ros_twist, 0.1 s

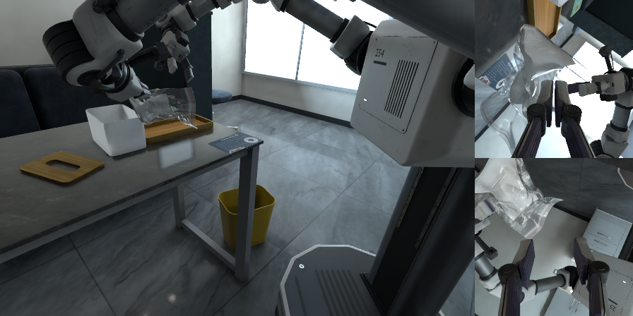R 620 -204 988, -28 80 -54, -67 -56 -48, 44. L 680 -35 967, -5 -91 -42, 45 -40 80, 1. Camera 479 547 1096, -3 -89 -45, -100 2 4

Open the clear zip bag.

right_twist: {linear: {x: -0.023, y: -0.031, z: -0.066}, angular: {x: -0.30, y: -0.55, z: 0.49}}
right_gripper: {position: 0.044}
left_twist: {linear: {x: 0.030, y: -0.071, z: -0.062}, angular: {x: 0.22, y: -1.07, z: -0.16}}
left_gripper: {position: 0.000}
